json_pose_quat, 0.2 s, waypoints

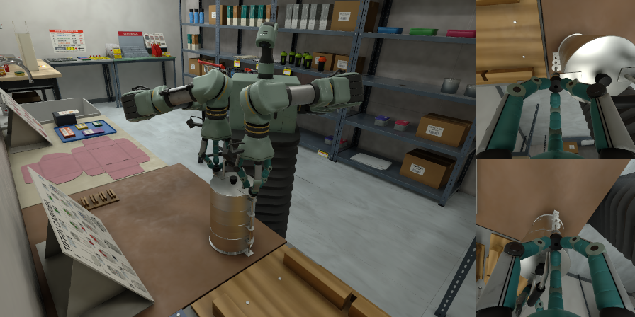R 427 -137 1101, 0 0 -100, -66 75 0, 19, tips 0 -17 147, 15 9 146, -16 9 147. L 543 -16 1101, -1 0 -100, -32 -95 0, 20, tips 0 17 147, 15 -9 147, -16 -10 147. Base. Camera 1208 -11 1499, -90 -7 -43, -9 100 4
{"right": {"position": [0.427, -0.137, 1.101], "rotation": [0.001, 0.353, -0.935, -0.001], "gripper": 0.019, "thumb": [0.000, -0.017, 0.147], "index": [0.015, 0.009, 0.146], "middle": [-0.016, 0.009, 0.147]}, "left": {"position": [0.543, -0.016, 1.101], "rotation": [0.000, -0.987, 0.161, 0.003], "gripper": 0.020, "thumb": [0.000, 0.017, 0.147], "index": [0.015, -0.009, 0.147], "middle": [-0.016, -0.010, 0.147]}, "base": [0.000, 0.000, 0.000]}

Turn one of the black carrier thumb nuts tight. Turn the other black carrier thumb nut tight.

{"right": {"position": [0.426, -0.137, 1.103], "rotation": [0.001, 0.772, -0.636, -0.001], "gripper": 0.020, "middle": [-0.016, 0.008, 0.146]}, "left": {"position": [0.544, -0.015, 1.102], "rotation": [-0.001, -0.936, -0.352, 0.002], "index": [0.015, -0.008, 0.147], "middle": [-0.015, -0.010, 0.147]}, "base": [0.000, 0.000, 0.001]}
